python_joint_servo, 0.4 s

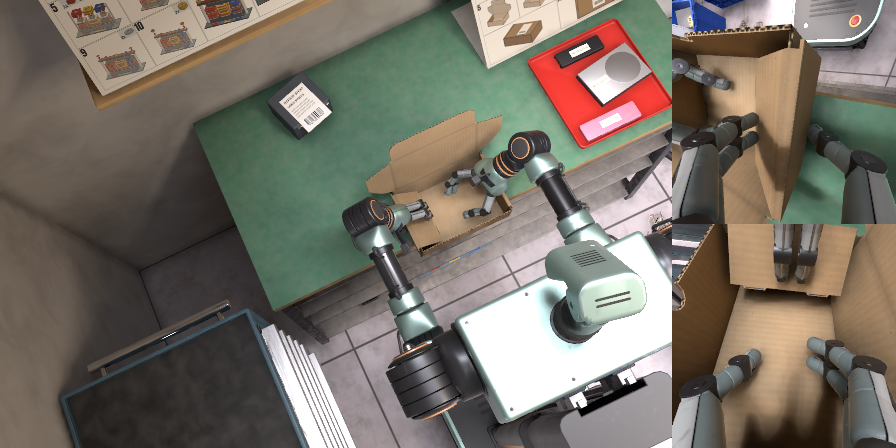R joints 5 -6 86 37 -90 -7, 449 -37 842, 1 68 -73, 99 10 11, 50, tips 0 -34 145, 12 33 147, -12 32 147. L joints 6 -8 96 20 -100 -84, 449 89 862, 1 -46 -89, -3 89 -46, 53, tips 0 34 146, 12 -35 147, -12 -36 147. Torso joints 801. Base. Camera -19 261 2571, 30 0 -95, -41 -90 -13
right.servo_j([0.094, -0.109, 1.500, 0.642, -1.570, -0.125])
right.gripper.move(0.050)
right.move_thumb(0.000, -0.034, 0.145)
right.move_index(0.012, 0.033, 0.147)
right.move_middle(-0.012, 0.032, 0.147)
left.servo_j([0.098, -0.133, 1.672, 0.348, -1.742, -1.463])
left.gripper.move(0.053)
left.move_thumb(0.000, 0.034, 0.146)
left.move_index(0.012, -0.035, 0.147)
left.move_middle(-0.012, -0.036, 0.147)
torso.move(0.801)
base.move(0.000, 0.000, 0.000)

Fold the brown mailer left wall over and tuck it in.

right.servo_j([0.101, -0.106, 1.471, 0.641, -1.564, -0.130])
right.gripper.move(0.056)
right.move_thumb(0.000, -0.036, 0.146)
right.move_index(0.012, 0.033, 0.146)
right.move_middle(-0.012, 0.041, 0.148)
left.servo_j([0.101, -0.126, 1.665, 0.353, -1.739, -1.463])
left.gripper.move(0.044)
left.move_thumb(0.000, 0.027, 0.145)
left.move_index(0.012, -0.031, 0.147)
left.move_middle(-0.012, -0.033, 0.146)
